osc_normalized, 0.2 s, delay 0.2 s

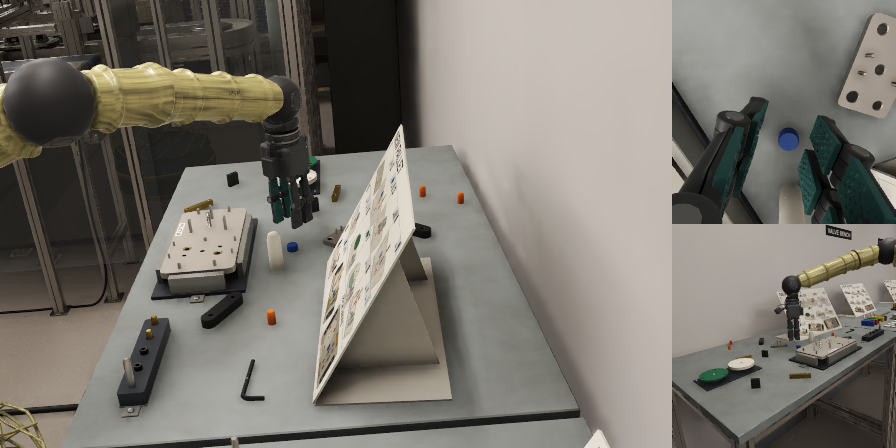R 792 -394 69, 1 0 -100, 34 -94 0, 38. Base. Camera 227 -1653 672, 42 80 -42, 86 -50 -8

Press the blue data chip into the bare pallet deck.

[-0.011, -0.039, -0.099, 0.000, 0.000, 0.000, 0.33, 0.000, 0.000, 0.000]
